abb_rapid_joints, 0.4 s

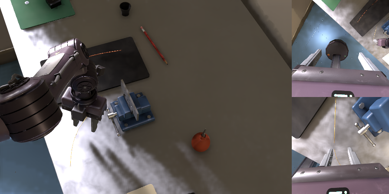R joints -57 137 27 95 -57 25 120, 468 -359 882, -14 -3 -99, 23 -97 0, 44. L joints 147 -7 -123 71 -77 66 158, 477 -36 1211, 0 0 -100, 0 -100 0, 110. Torso joints 718. Camera 70 -754 1948, 46 24 -86, 52 -85 4
T_ROB_R: MoveAbsJ [-57.1,136.9,27.5,94.5,-57.4,24.6,119.8], vmax, fine, tool0;
T_ROB_R: g_MoveTo 43.5;
T_ROB_L: MoveAbsJ [147.0,-6.9,-123.3,70.9,-77.1,65.6,157.6], vmax, fine, tool0;
T_ROB_L: g_MoveTo 110.0;
Set_torso [718.1];

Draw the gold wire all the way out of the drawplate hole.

T_ROB_R: MoveAbsJ [-47.2,136.5,27.0,97.0,-64.4,29.7,117.6], vmax, fine, tool0;
